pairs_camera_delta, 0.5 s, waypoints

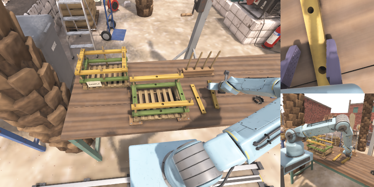R 513 -41 921, 5 1 100, 100 6 -5, 44. Base. Head -6 54. Camera 756, 0 -58 -81

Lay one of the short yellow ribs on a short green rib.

position x=-4 y=+7 z=+10 grip=-27
